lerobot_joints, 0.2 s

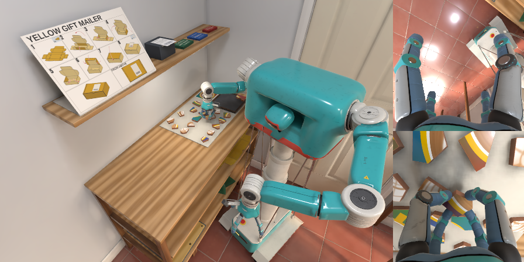R joints -42 23 38 127 44 -100 0, 69 -533 877, -1 1 -100, 92 -40 -1, 33, tips 0 -23 123, 23 0 123, 0 23 123, -22 0 123. L joints 71 38 -78 92 -101 79 -23, 462 139 952, 0 0 -100, 0 -100 0, 126, tips 0 73 123, 73 0 123, 0 -73 123, -73 0 123. Torso joints 558. Base. Camera 851 364 1797, -45 -60 -66, -77 63 -5
{"right_j1.pos": -42.4, "right_j2.pos": 22.7, "right_j3.pos": 38.0, "right_j4.pos": 126.5, "right_j5.pos": 44.3, "right_j6.pos": -100.2, "right_j7.pos": -0.4, "right_grip.pos": 26, "right_thumb_x.pos": 0.0, "right_thumb_y.pos": -22.8, "right_thumb_z.pos": 122.7, "right_index_x.pos": 22.6, "right_index_y.pos": 0.0, "right_index_z.pos": 122.7, "right_middle_x.pos": 0.0, "right_middle_y.pos": 23.2, "right_middle_z.pos": 123.3, "right_ring_x.pos": -22.1, "right_ring_y.pos": 0.0, "right_ring_z.pos": 122.5, "left_j1.pos": 71.0, "left_j2.pos": 38.4, "left_j3.pos": -77.8, "left_j4.pos": 91.5, "left_j5.pos": -101.2, "left_j6.pos": 79.4, "left_j7.pos": -22.7, "left_grip.pos": 100, "left_thumb_x.pos": 0.0, "left_thumb_y.pos": 72.7, "left_thumb_z.pos": 123.1, "left_index_x.pos": 72.8, "left_index_y.pos": 0.0, "left_index_z.pos": 123.1, "left_middle_x.pos": 0.0, "left_middle_y.pos": -72.8, "left_middle_z.pos": 123.1, "left_ring_x.pos": -72.8, "left_ring_y.pos": 0.0, "left_ring_z.pos": 123.1, "t1.pos": 557.9, "forward.pos": 0.0, "left.pos": 0.0, "turn_left.pos": 0.0}

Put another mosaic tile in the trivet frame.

{"right_j1.pos": -48.4, "right_j2.pos": 20.6, "right_j3.pos": 44.2, "right_j4.pos": 125.0, "right_j5.pos": 49.3, "right_j6.pos": -98.7, "right_j7.pos": -1.4, "right_grip.pos": 14, "right_thumb_x.pos": 0.0, "right_thumb_y.pos": -8.7, "right_thumb_z.pos": 116.4, "right_index_x.pos": 3.0, "right_index_y.pos": 0.0, "right_index_z.pos": 113.6, "right_middle_x.pos": 0.0, "right_middle_y.pos": 1.3, "right_middle_z.pos": 113.3, "right_ring_x.pos": -4.3, "right_ring_y.pos": 0.0, "right_ring_z.pos": 113.6, "left_j1.pos": 70.9, "left_j2.pos": 38.4, "left_j3.pos": -77.8, "left_j4.pos": 91.5, "left_j5.pos": -101.3, "left_j6.pos": 79.3, "left_j7.pos": -22.7, "left_grip.pos": 100, "left_thumb_x.pos": 0.0, "left_thumb_y.pos": 72.7, "left_thumb_z.pos": 123.1, "left_index_x.pos": 72.8, "left_index_y.pos": 0.0, "left_index_z.pos": 123.1, "left_middle_x.pos": 0.0, "left_middle_y.pos": -72.8, "left_middle_z.pos": 123.1, "left_ring_x.pos": -72.8, "left_ring_y.pos": 0.0, "left_ring_z.pos": 123.1, "t1.pos": 558.4, "forward.pos": 0.0, "left.pos": 0.0, "turn_left.pos": 0.0}
